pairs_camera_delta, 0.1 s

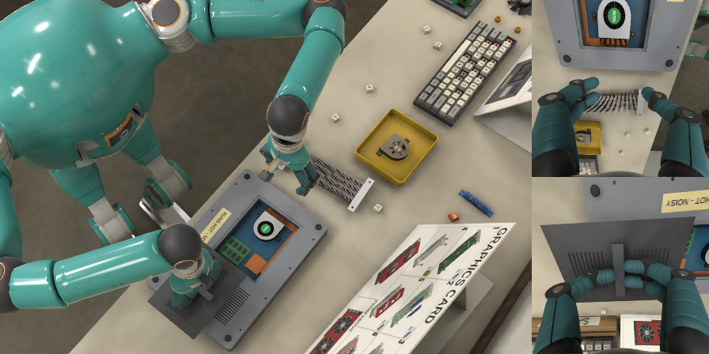R -130 216 1273, 3 45 89, 62 -71 33, 8, tips 0 -14 129, 12 11 130, -12 11 130. L 47 -3 1360, 4 44 90, -77 -55 31, 60, tips 0 39 145, 12 -37 147, -12 -38 147. Base. Camera 2123, -3 -44 -90

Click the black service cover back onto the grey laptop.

R: position x=+0 y=+0 z=+0 grip=-8 thumb thumb_x=+0 thumb_y=+18 thumb_z=-11 index index_x=+0 index_y=-17 index_z=-11 middle middle_x=+0 middle_y=-18 middle_z=-12 | L: position x=+24 y=-42 z=+5 rotation rx=+0.3 ry=+0.4 rz=-0.2 grip=+1 thumb thumb_x=+0 thumb_y=+0 thumb_z=+0 index index_x=+0 index_y=+0 index_z=+0 middle middle_x=+0 middle_y=+0 middle_z=+0
